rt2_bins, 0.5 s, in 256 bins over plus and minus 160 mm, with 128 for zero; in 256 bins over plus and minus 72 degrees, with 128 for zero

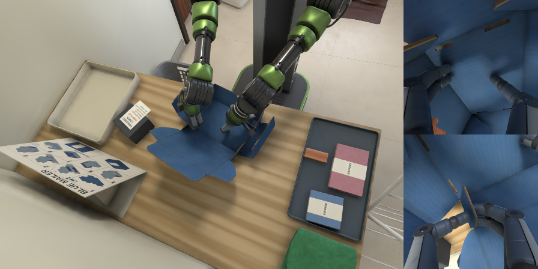R 570 -128 56, 25 -4 -97, 49 87 9, 0, tips 0 -7 128, 12 6 132, -12 9 130. L 501 31 19, -12 -13 -98, 81 -58 -3, 69, tips 0 44 144, 12 -42 145, -12 -43 145. Base. Camera 856 230 884, -28 -33 -90, -43 88 -19

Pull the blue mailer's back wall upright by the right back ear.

0 108 132 115 141 118 121 255 128 128 129 128 127 127 128 128 128 128 128 128 128 128 128 146 128 128 128 128 128 128 128 128 128 128 128 128
